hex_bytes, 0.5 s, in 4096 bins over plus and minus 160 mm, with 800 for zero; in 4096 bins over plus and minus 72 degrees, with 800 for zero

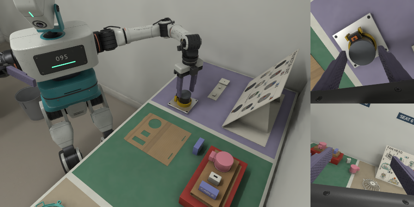R -400 364 444, 87 7 -48, -46 -19 -87, 128. L 151 647 791, 0 100 0, 84 0 55, 69. Base. Camera 1531, 0 68 74, 100 -1 0

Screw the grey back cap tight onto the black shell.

8008008008008008000008028007D27FC7FE257762800800800
